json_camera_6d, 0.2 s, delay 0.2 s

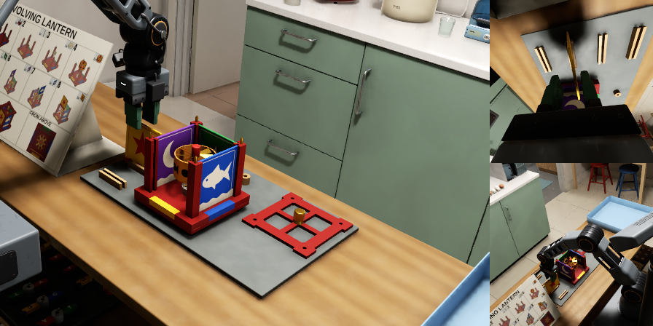R -211 -91 1230, -11 87 48, 66 -29 69, 32. Base. Camera 661, 10 -87 -47
{"arm": {"position": [-0.211, -0.091, 1.230], "rotation": [-0.744, -0.389, 0.543, 0.659, -0.295, 0.692], "gripper": 0.032}, "base": [0.000, 0.000, 0.000]}

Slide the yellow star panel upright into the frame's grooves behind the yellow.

{"arm": {"position": [-0.214, -0.070, 1.241], "rotation": [-0.744, -0.388, 0.544, 0.659, -0.295, 0.692], "gripper": 0.000}, "base": [0.000, 0.000, 0.000]}
